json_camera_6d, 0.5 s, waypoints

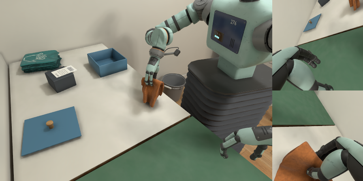R 69 -35 745, 0 80 60, -55 51 -67, 11, tips 13 23 104, 18 47 105, 4 48 105. L 260 160 420, 0 80 60, 98 12 -16, 53, tips 12 -6 105, 18 -72 105, 3 -72 105. Base. Camera 1335, 0 -80 -60
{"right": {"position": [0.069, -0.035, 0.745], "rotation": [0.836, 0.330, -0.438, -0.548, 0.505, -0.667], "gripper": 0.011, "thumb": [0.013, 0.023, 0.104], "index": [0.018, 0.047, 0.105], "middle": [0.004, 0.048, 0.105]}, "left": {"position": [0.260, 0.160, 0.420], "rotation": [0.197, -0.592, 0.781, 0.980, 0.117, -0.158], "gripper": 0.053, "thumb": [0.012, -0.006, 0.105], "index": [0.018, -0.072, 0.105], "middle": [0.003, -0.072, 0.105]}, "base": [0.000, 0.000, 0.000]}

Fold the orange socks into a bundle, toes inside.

{"right": {"position": [0.079, -0.054, 0.750], "rotation": [0.828, 0.339, -0.447, -0.561, 0.504, -0.657], "gripper": 0.000, "thumb": [0.013, 0.031, 0.102], "index": [0.018, 0.042, 0.103], "middle": [0.004, 0.046, 0.104]}, "left": {"position": [0.260, 0.160, 0.420], "rotation": [0.200, -0.594, 0.779, 0.980, 0.117, -0.162], "gripper": 0.053, "thumb": [0.012, -0.006, 0.105], "index": [0.018, -0.072, 0.106], "middle": [0.003, -0.072, 0.105]}, "base": [0.000, 0.000, 0.000]}
